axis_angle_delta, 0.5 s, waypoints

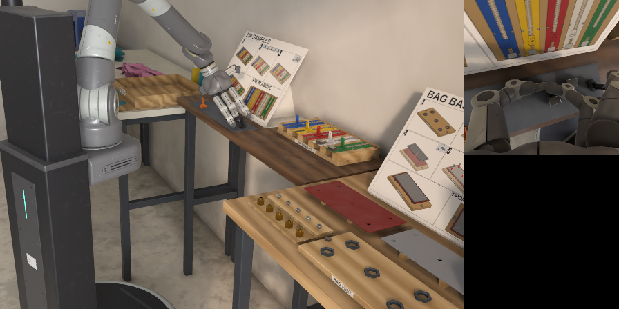R 633 -21 861, 33 -38 -87, -59 -80 12, 18, tips 0 -23 158, 30 121 160, 0 19 160, -30 120 161. Camera -727 -1152 1406, 72 59 -37, 65 -76 5

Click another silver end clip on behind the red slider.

position: 0.0 0.0 0.9; gripper: 0.1; thumb: 0.0 0.4 -0.2; index: 0.0 -1.5 1.1; middle: 0.0 -0.6 -0.3; ring: 0.0 -1.4 1.0
